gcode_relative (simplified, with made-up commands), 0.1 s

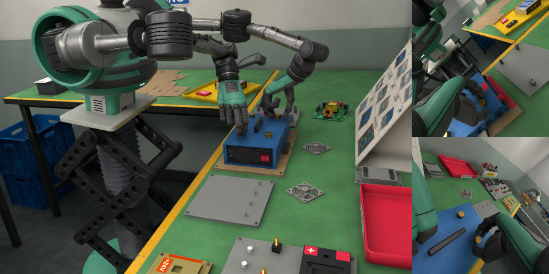R 412 -27 91, 1 0 -100, 42 -91 1, 26, tips 15 26 124, 23 67 125, 6 67 125, -10 40 66, -21 39 60. L 499 109 89, 0 0 -100, 99 -16 0, 26, tips 15 -26 124, 23 -67 126, 6 -68 125, -10 -40 66, -21 -40 59. Base. Camera 670 -931 492, -34 85 -41, 94 34 -8

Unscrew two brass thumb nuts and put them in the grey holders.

T1 G91 G1 X0.0 Y0.0 Z0.0 A0.0 B0.0 C0.2 S16.3
T1 M100 (thumb) 0.0 1.0 0.0
T1 M100 (index) 0.0 -1.0 0.0
T1 M100 (middle) 0.0 -1.3 0.0
T2 G91 G1 X0.0 Y0.0 Z0.0 A0.0 B0.0 C0.0 S17.0
T2 M100 (index) 0.0 1.5 0.0
T2 M100 (middle) 0.0 1.0 0.0
